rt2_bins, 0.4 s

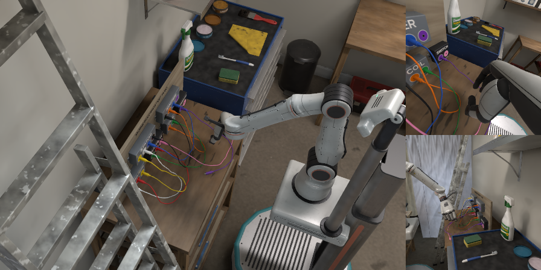R 538 -57 98, 35 9 -93, 7 -100 -7, 12, tips 24 43 155, 25 90 156, 9 62 105, -14 57 94, -30 56 85. Base. Camera 177 1174 1737, 20 -58 -79, -92 -38 5

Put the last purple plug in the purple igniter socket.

0 80 194 108 115 128 149 231 128 128 128 128 128 128 128 128 128 128 128 128 128 128 128 128 128 128
